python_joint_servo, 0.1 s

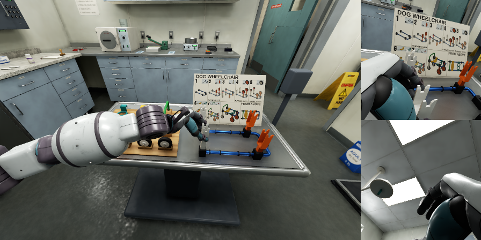R joints 49 27 45 94 141 -72 -54, 599 -557 308, 57 81 13, 0 -16 99, 50, tips 22 23 153, 30 93 155, 6 93 155. L joints 99 44 -70 125 39 -55 100, 689 -70 143, 3 -72 -70, -100 0 -4, 49, tips 22 -24 153, 34 -93 154, 9 -93 154. Torso joints 291. Base. Head 3 36. Camera 262 5 511, 81 4 -59, 5 -100 0
right.servo_j([0.863, 0.463, 0.788, 1.648, 2.460, -1.249, -0.951])
right.gripper.move(0.050)
right.move_thumb(0.022, 0.023, 0.153)
right.move_index(0.030, 0.093, 0.155)
right.move_middle(0.006, 0.093, 0.155)
left.servo_j([1.722, 0.762, -1.214, 2.186, 0.682, -0.953, 1.745])
left.gripper.move(0.049)
left.move_thumb(0.022, -0.024, 0.153)
left.move_index(0.034, -0.093, 0.154)
left.move_middle(0.009, -0.093, 0.154)
torso.move(0.291)
base.move(0.000, 0.000, 0.000)
head.move(0.053, 0.628)

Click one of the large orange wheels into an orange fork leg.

right.servo_j([0.863, 0.463, 0.789, 1.651, 2.460, -1.248, -0.949])
right.gripper.move(0.051)
right.move_index(0.030, 0.094, 0.155)
right.move_middle(0.006, 0.094, 0.155)
left.servo_j([1.756, 0.795, -1.213, 2.202, 0.725, -0.947, 1.740])
left.gripper.move(0.051)
left.move_thumb(0.021, -0.024, 0.153)
left.move_index(0.034, -0.093, 0.155)
left.move_middle(0.009, -0.094, 0.155)
torso.move(0.290)
head.move(0.050, 0.630)
